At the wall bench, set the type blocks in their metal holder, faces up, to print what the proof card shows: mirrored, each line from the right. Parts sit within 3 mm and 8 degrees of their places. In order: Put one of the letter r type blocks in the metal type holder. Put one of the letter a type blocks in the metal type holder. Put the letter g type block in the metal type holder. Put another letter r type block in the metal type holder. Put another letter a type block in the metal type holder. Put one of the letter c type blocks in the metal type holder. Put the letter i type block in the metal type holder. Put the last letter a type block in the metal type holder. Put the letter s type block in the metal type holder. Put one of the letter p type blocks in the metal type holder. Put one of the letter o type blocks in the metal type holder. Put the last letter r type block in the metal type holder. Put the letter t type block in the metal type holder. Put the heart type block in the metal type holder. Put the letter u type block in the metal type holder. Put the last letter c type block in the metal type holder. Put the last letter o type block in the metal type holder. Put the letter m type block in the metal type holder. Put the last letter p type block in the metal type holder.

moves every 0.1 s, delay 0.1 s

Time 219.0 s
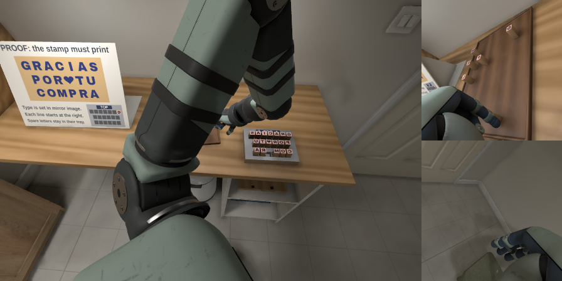C554 R618594207500600500598500521081t513490603i518589604m503590605r489590602e577539141 L504624351499600500584500445012t513478604i513444606m505464562r492466555e506516316 E558554

L468509511500481499500
L477512508500486500500
L486510504500492500500
L494505502
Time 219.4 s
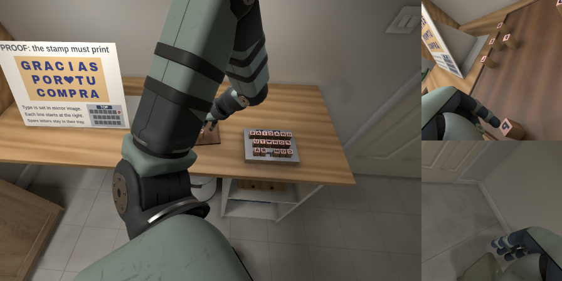C554 R619594207500600500598500521081t513490603i518589604m503590605r489590602e578539141 L493628355500600499595500468012t513478604i513444606m505464562r492466555e502519323 E558554

hold
hold
hold
hold
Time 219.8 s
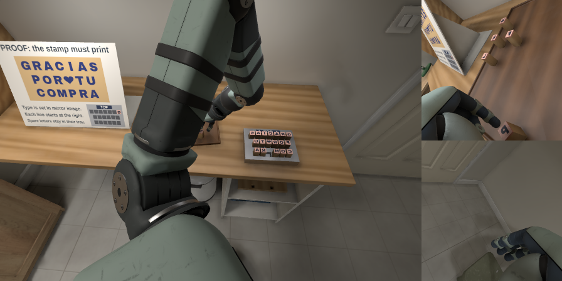C554 R618594207500600500598500521081t513490603i518589604m503590605r489590602e577539141 L492629356500600499595499469012t513478604i513444606m505464562r492466555e502519324 E558554

L494502500501500501500t500501500i500498500
L490504501
L492508501
L496511500t500501500
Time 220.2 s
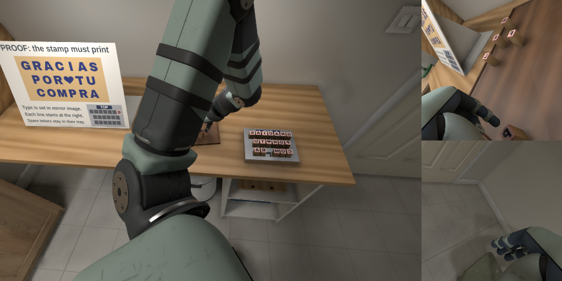C554 R618594207500600500598500521081t513490603i518589604m503590605r489590602e577539141 L490631356499600500595501469014t513479604i513442606m505463563r492466555e502521325 E558554

L499511500
L499509500
L499505500
L499502499
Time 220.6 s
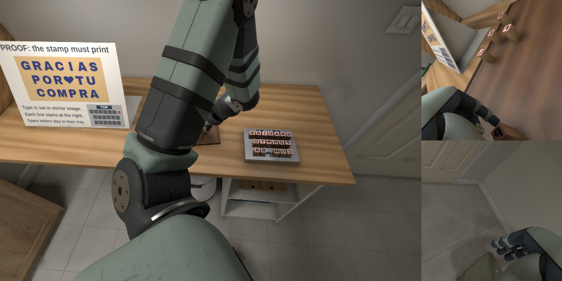C554 R618594207500600500598500521081t513490603i518589604m503590605r489590602e577539141 L489634356499600500595501469014t513479604i513442606m505463563r492466555e503523327 E558554

hold
hold
Lt500499500i500503500
L499499500500499500500t500495500i500506500
hold
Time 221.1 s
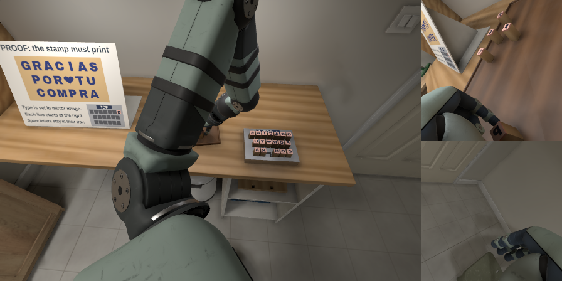C554 R618594207500600500598500521081t513490603i518589604m503590605r489590602e577539141 L489635356499600500595501470012t513478604i513444606m505463563r492466555e504524327 E558554

Li500506500
Lt499496500i500506500
Lt499500500i500502499
Lt500495499i501506498m500500499
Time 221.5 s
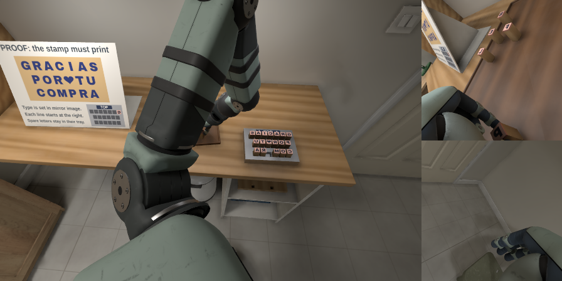C554 R618594207500600500598500521081t513490603i518589604m503590605r489590602e577539141 L489635356499600500595501470007t513475605i513449606m505463563r492466555e503524327 E558554

Lt502489497i502511496m500500497r500500497
L499499500t502485495i502514495
L499491500m500500497
L499482500t501485495i502514495m500500497r500500498
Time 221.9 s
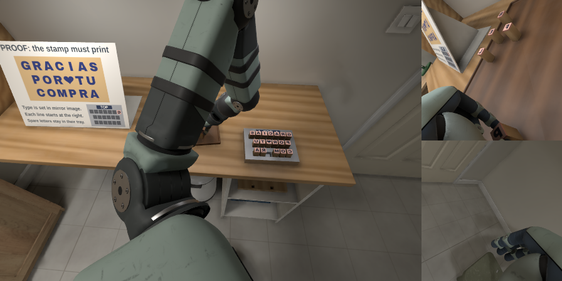C554 R618594207500600500598500521081t513490603i518589604m503590605r489590602e577539141 L489633356499600500595501470005t513474604i513450605m505463560r492466553e503523326 E558554

L499472499r500500498
L500466499500501500500m500500497r500500498
L506469497500505500500
L513477494500509500500t502486496m500500497r500500498
